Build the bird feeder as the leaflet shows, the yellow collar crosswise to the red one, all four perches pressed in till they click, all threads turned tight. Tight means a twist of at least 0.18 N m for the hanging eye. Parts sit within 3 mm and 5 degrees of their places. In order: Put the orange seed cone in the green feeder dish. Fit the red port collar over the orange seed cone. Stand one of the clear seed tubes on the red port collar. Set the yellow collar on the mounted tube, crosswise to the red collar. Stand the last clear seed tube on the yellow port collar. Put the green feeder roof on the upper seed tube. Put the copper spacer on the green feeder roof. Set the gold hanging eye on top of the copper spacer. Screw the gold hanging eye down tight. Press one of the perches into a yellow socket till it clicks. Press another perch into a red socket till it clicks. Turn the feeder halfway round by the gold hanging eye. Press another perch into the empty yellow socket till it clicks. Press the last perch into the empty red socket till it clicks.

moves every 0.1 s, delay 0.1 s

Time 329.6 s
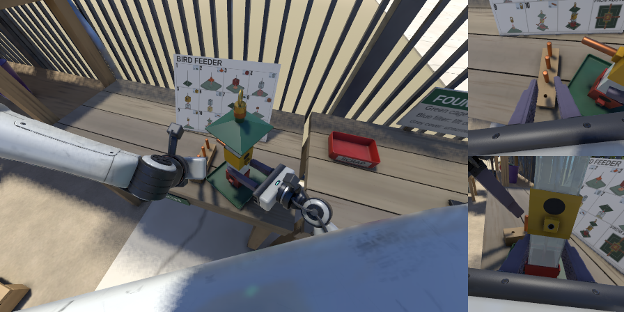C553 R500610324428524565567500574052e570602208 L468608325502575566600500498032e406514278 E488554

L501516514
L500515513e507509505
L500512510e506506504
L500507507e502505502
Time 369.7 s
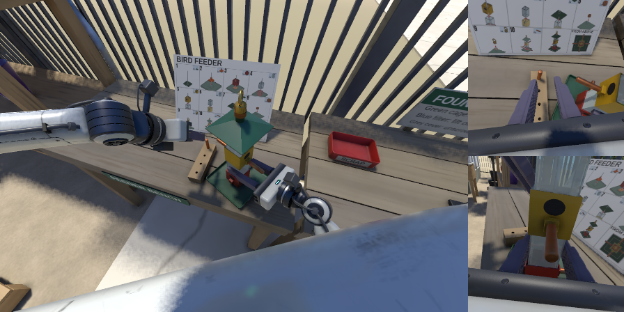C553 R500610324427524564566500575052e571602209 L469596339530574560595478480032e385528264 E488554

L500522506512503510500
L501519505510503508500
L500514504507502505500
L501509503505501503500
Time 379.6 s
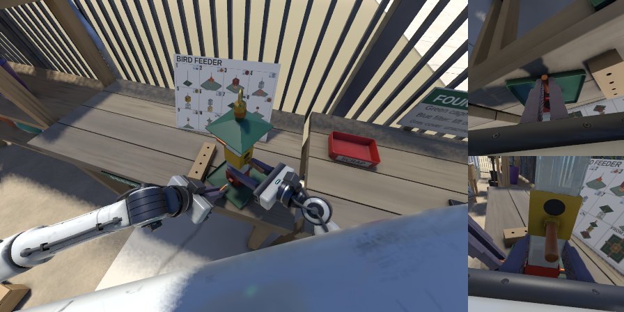C553 R500609324427524564566500575052e571602210 L488626306541579546426500567011e391578246 E488554

L503500504
L503499504
L504499504
L504500504
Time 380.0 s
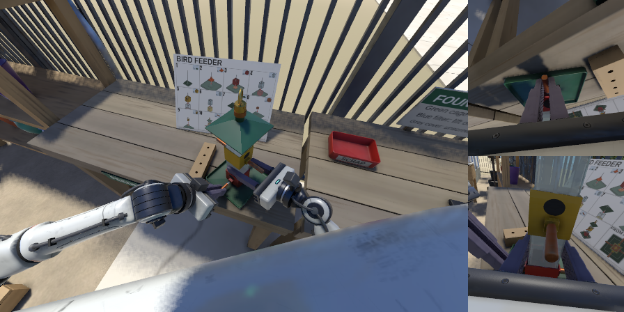C553 R500609324427524564566500575052e571602210 L489626308541579546426500567011e392578248 E488554

L504500504
L504499504
hold
hold
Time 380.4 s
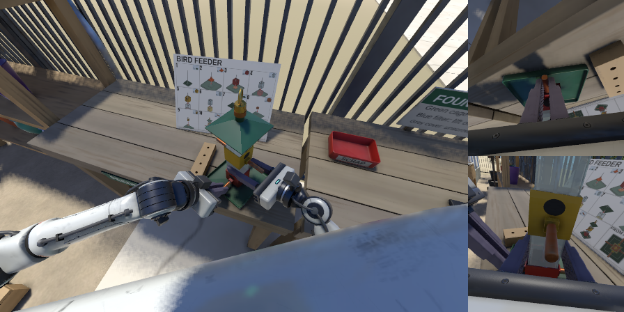C553 R500609324427524564566500575052e571602210 L491626309541579546426500567011e394579249 E488554

hold
L501499502
L503499504
L505499506
L506499507
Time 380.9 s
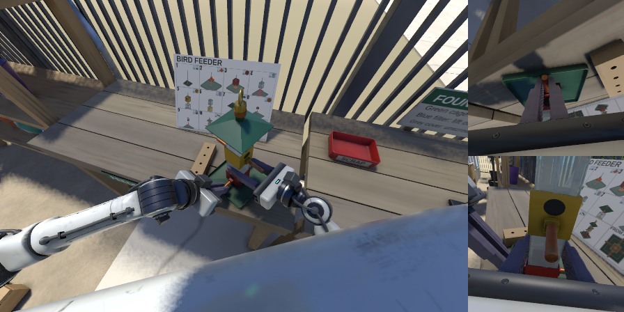C553 R500609325428524565567500575052e571602210 L492626310541579545426500567011e395579250 E488554

L507499508
L508499509
L508499509
L508499509
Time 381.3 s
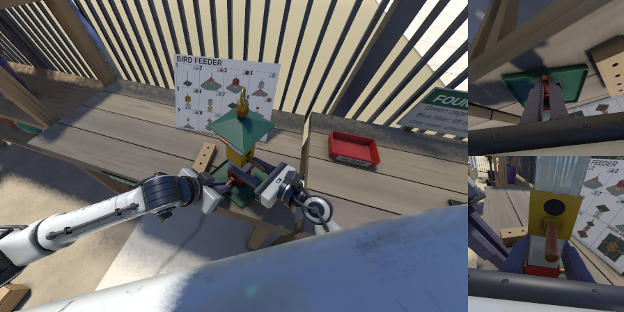C553 R502609326429524566568500573052e571603210 L493626311540580545426500567011e396579252 E488554

L508499509
hold
hold
L497499496
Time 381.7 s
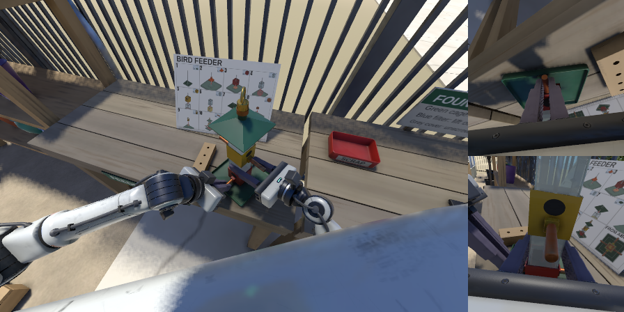C553 R502609326429524566568499573052e571603210 L493626312540580544426500567011e397579253 E488554

L494499493502500498521
L496499495
L499499498
hold
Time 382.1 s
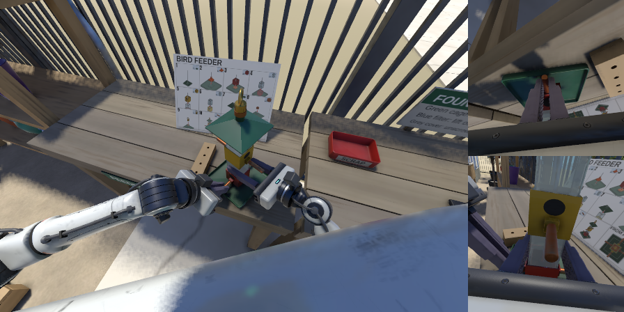C553 R500609324427524565567500575052e571602209 L492626310541579545426500567011e395579250 E488554

hold
hold
hold
hold
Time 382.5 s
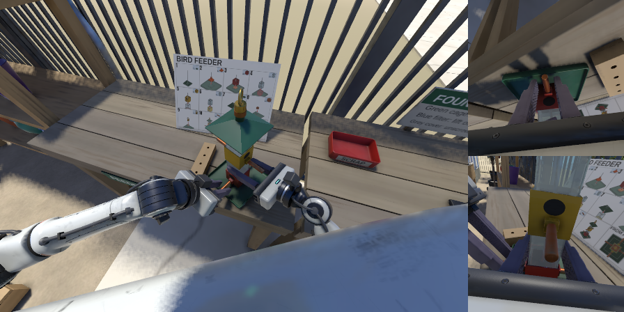C553 R500609324428524565567500575052e571602209 L491626309542579546426500567032e394579249 E488554

R499500499500499500540
R499500499500499500540
R499500499500500500540
R499500499500500500540
R499500500500499500540
R501500500500500500525
hold
